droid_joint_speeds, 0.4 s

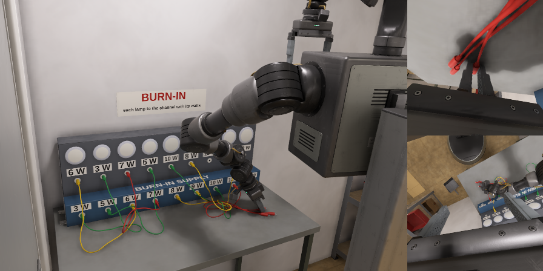R joints 153 -2 -98 103 -56 58 -150, 313 48 634, 0 0 -100, 0 100 0, 110. L joints 55 24 -100 79 -35 -7 46, 465 68 16, 2 -50 -87, 100 3 0, 12. Torso joints 925. Base. Camera -603 600 712, 92 -23 -32, -23 -97 5

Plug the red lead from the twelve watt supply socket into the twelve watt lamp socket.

[-0.01, 0.00, 0.00, 0.01, 0.00, -0.01, 0.01, 0.00, 0.06, 0.17, 0.21, 0.39, 0.04, -0.36, 0.61, 1.00, 0.003, 0.000, 0.000, 0.000]
